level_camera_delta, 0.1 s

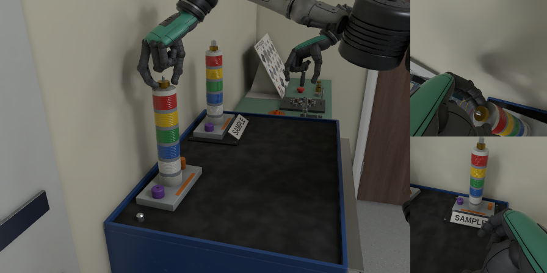R 271 290 1042, -20 87 -45, -91 0 41, 39, tips 15 9 125, 15 84 126, 6 44 74, -10 40 66, -21 39 59. L -90 200 731, -1 100 -1, 88 1 47, 30, tips 15 -24 124, 23 -70 126, 6 -69 125, -10 -40 62, -21 -39 57. Base. Camera 461, -1 41 91, 100 3 0

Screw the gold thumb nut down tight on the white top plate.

R500500499500500500501t500500500i500500500m500500499r500500500l500500500 L501500499500500500499t500500500i500500500m500500500r500500502l501500502
